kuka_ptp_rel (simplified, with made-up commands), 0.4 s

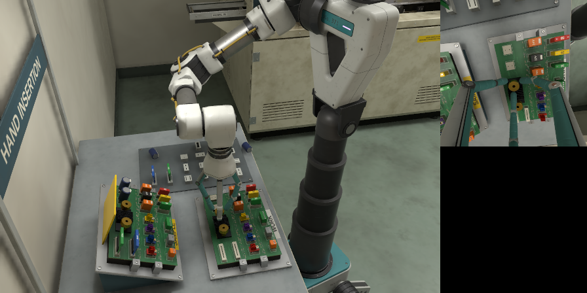R joints 55 19 -71 99 -123 100 127, 416 49 65, 2 1 -100, -56 83 0, 32, tips 0 -22 199, 20 11 200, -20 12 199. Torso joints 483. Base. Camera 758 748 892, -35 -71 -61, -89 45 -1

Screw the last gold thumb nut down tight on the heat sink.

PTP_REL {A1 5.27, A2 0.80, A3 -6.50, A4 -0.37, A5 4.37, A6 -4.73, A7 -42.06}
GRIP(32.1)
